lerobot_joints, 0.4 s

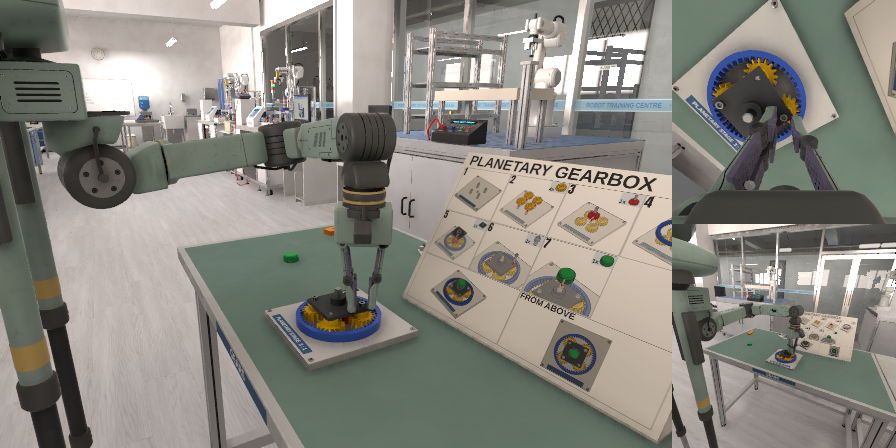R joints -8 95 83 106 83 95 25, 565 -342 63, -1 0 -100, 83 -56 -1, 18. Torso joints 619. Base. Camera 233 -858 354, 47 84 -27, 87 -49 0
{"j1.pos": -8.4, "j2.pos": 94.7, "j3.pos": 83.0, "j4.pos": 106.5, "j5.pos": 83.1, "j6.pos": 95.3, "j7.pos": 25.3, "grip.pos": 15, "t1.pos": 618.9, "forward.pos": 0.0, "left.pos": 0.0, "turn_left.pos": 0.0}

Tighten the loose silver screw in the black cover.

{"j1.pos": -8.7, "j2.pos": 97.1, "j3.pos": 85.0, "j4.pos": 105.8, "j5.pos": 81.6, "j6.pos": 92.6, "j7.pos": -24.2, "grip.pos": 15, "t1.pos": 619.0, "forward.pos": 0.0, "left.pos": 0.1, "turn_left.pos": 0.0}
